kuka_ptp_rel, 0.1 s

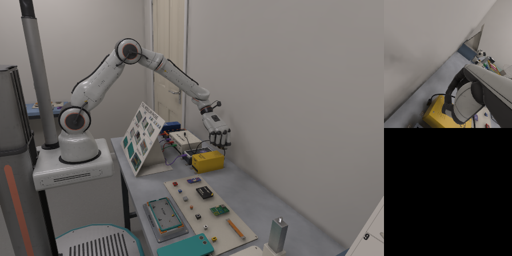R joints 1 34 92 -67 65 94, 701 -152 106, 6 -4 -100, 13 -99 5, 0, tips 24 58 154, 26 74 157, 9 64 89, -14 60 80, -31 59 72. Torso joints 490. Base. Camera 96 -1029 590, 42 84 -33, 90 -44 4

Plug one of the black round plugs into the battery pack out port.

PTP_REL {A1 0.02, A2 -2.23, A3 1.35, A4 0.52, A5 -0.67, A6 0.95}
GRIP(0.5)
